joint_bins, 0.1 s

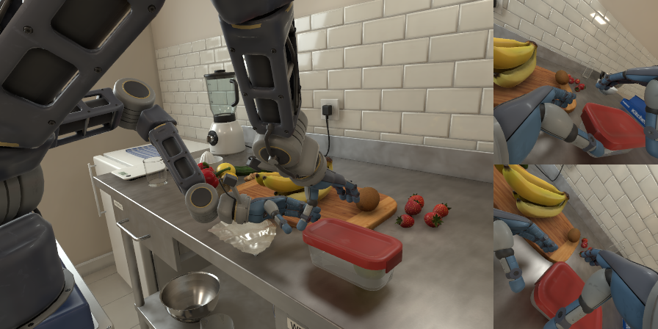R joints -122 -48 -128 124 37 -24 -71, 695 -231 97, 10 3 -99, 100 0 10, 81, tips 13 -27 93, 18 106 93, 3 106 94, -11 107 91. L joints 22 81 49 114 -33 -50 38, 699 -170 66, 9 -97 -23, -100 -10 0, 81, tips 13 10 103, 18 -89 104, 3 -89 105, -11 -90 102. Torso joints 639. Camera 224 -598 370, 60 75 -27, 76 -64 -8

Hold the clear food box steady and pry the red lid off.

129 124 130 128 128 125 125 255 128 128 128 128 128 128 128 128 128 128 128 128 124 131 127 124 129 127 127 255 128 128 128 128 128 128 128 128 128 128 128 128 128
